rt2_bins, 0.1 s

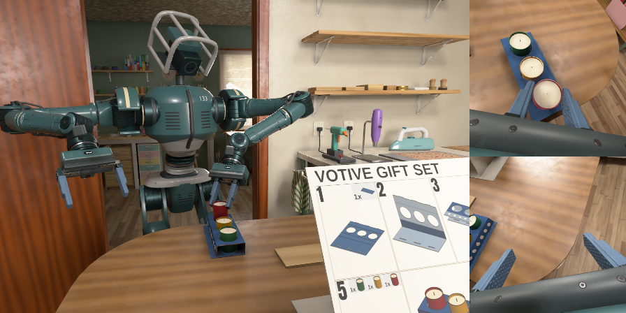R 469 -329 158, 65 17 -74, 25 -97 0, 110. L 449 -15 81, 44 -51 -74, -76 -65 0, 43. Base. Camera 1172 -317 362, -88 43 -18, 44 90 -1

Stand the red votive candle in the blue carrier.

0 128 128 128 128 128 128 0 128 128 127 128 128 128 167 128 128 128
